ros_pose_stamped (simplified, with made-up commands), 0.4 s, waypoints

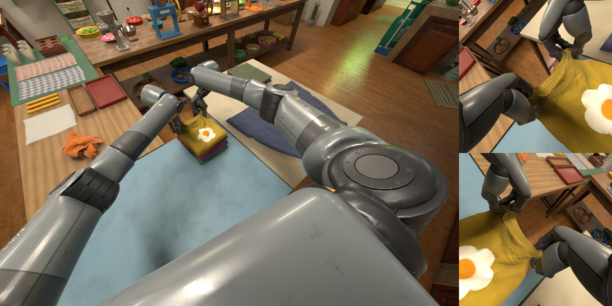R 705 -188 110, -30 -12 -95, 76 57 -32, 2, tips 17 42 121, 25 60 124, 6 62 124, -13 55 121. L 668 -49 104, -33 -5 -94, -94 12 32, 2, tips 17 -42 121, 25 -61 124, 6 -60 124, -13 -55 121. Base. Camera 113 -32 657, 49 -25 -83, -46 -89 0
right_pose: {position: {x: 0.7054, y: -0.1880, z: 0.1100}, orientation: {x: -0.445, y: -0.880, z: 0.124, w: 0.110}}
right_gripper: {position: 0.0020}
right_thumb: {thumb_x: 0.0172, thumb_y: 0.0425, thumb_z: 0.1210}
right_index: {index_x: 0.0247, index_y: 0.0600, index_z: 0.1242}
right_middle: {middle_x: 0.0056, middle_y: 0.0619, middle_z: 0.1240}
right_ring: {ring_x: -0.0133, ring_y: 0.0553, ring_z: 0.1213}
left_pose: {position: {x: 0.6684, y: -0.0494, z: 0.1045}, orientation: {x: 0.658, y: -0.734, z: -0.094, w: 0.141}}
left_gripper: {position: 0.0018}
left_thumb: {thumb_x: 0.0172, thumb_y: -0.0421, thumb_z: 0.1210}
left_index: {index_x: 0.0248, index_y: -0.0608, index_z: 0.1244}
left_middle: {middle_x: 0.0056, middle_y: -0.0601, middle_z: 0.1241}
left_ring: {ring_x: -0.0133, ring_y: -0.0552, ring_z: 0.1212}
base: {forward: 0.0000, left: 0.0000, turn_left: 0.000}

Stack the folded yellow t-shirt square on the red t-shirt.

right_pose: {position: {x: 0.7093, y: -0.1876, z: 0.0958}, orientation: {x: -0.444, y: -0.879, z: 0.134, w: 0.112}}
right_gripper: {position: 0.0000}
right_thumb: {thumb_x: 0.0212, thumb_y: 0.0666, thumb_z: 0.1088}
right_index: {index_x: 0.0237, index_y: 0.0422, index_z: 0.1171}
right_middle: {middle_x: 0.0056, middle_y: 0.0521, middle_z: 0.1199}
right_ring: {ring_x: -0.0134, ring_y: 0.0553, ring_z: 0.1213}
left_pose: {position: {x: 0.6737, y: -0.0479, z: 0.0905}, orientation: {x: 0.656, y: -0.734, z: -0.104, w: 0.146}}
left_gripper: {position: 0.0003}
left_thumb: {thumb_x: 0.0204, thumb_y: -0.0664, thumb_z: 0.1087}
left_index: {index_x: 0.0228, index_y: -0.0424, index_z: 0.1172}
left_middle: {middle_x: 0.0056, middle_y: -0.0514, middle_z: 0.1200}
left_ring: {ring_x: -0.0134, ring_y: -0.0552, ring_z: 0.1212}
